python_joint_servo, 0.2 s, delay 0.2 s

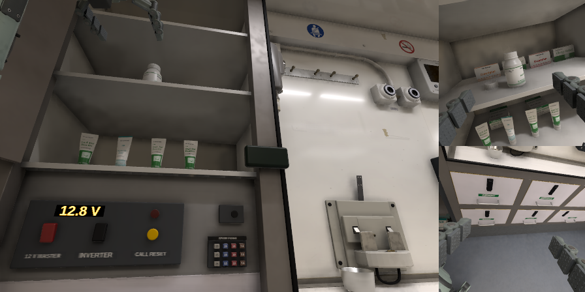R joints 122 60 -49 109 -77 102 29, 438 -228 169, 73 33 -60, 46 -88 8, 116. L joints 168 39 -74 69 -136 103 21, 314 414 550, 82 56 12, 57 -82 -1, 116. Torso joints 126. Camera 129 43 141, 76 53 36, 57 -82 0
right.servo_j([2.121, 1.050, -0.846, 1.905, -1.351, 1.786, 0.511])
right.gripper.move(0.116)
left.servo_j([2.925, 0.679, -1.291, 1.205, -2.379, 1.796, 0.361])
left.gripper.move(0.116)
torso.move(0.126)

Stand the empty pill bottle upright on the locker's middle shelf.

finish()
